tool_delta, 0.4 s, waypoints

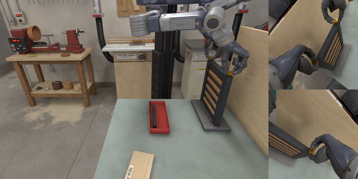R 401 263 640, -1 100 0, 100 1 -4, 19, tips 15 29 124, 24 64 125, 6 63 125, -9 40 59, -21 39 53. L 417 265 860, -1 100 0, -79 0 61, 19, tips 17 -27 124, 24 -60 125, 6 -62 125, -9 -40 61, -21 -40 55. Base. Camera 578, -1 47 88, 100 3 0

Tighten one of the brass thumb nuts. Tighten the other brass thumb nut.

R499502499499501574485t502516496i499492498m500493498r500501498l500501498 L500500500500499574485t498482495i498511496m499510496r499500497l500499497 B500500500
